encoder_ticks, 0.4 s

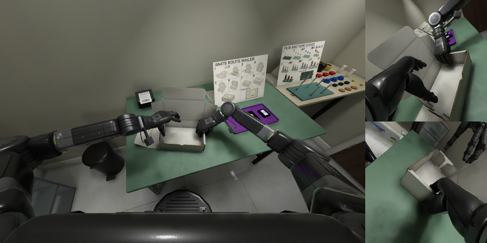R joints 47 34 -60 78 92 -69 -70, 448 -120 27, -1 4 -100, -12 99 4, 3, tips 16 38 123, 20 57 125, 5 55 125, -13 52 121, -28 54 109. L joints 57 51 -82 117 39 -27 32, 432 58 135, 21 -32 -93, -59 71 -38, 95, tips 15 9 124, 21 -100 126, 4 -102 125, -12 -103 122, -27 -98 105. Torso joints 358. Base. Head 0 52. Camera 70 1 643, 62 0 -79, 0 -100 0
2584,2436,1370,2939,3096,1267,1257,3,16,38,123,20,57,125,5,55,125,-13,52,121,-28,54,109,2699,2632,1118,3374,2488,1742,2409,95,15,9,124,21,-100,126,4,-102,125,-12,-103,122,-27,-98,105,358,0,0,2048,2047,2634

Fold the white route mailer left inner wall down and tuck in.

2583,2436,1370,2939,3096,1268,1258,0,19,68,108,20,42,118,5,45,120,-12,48,120,-28,54,109,2984,2653,775,3300,2878,2010,2092,94,15,8,124,21,-103,125,4,-102,125,-12,-103,122,-28,-101,104,358,0,0,2048,2049,2634
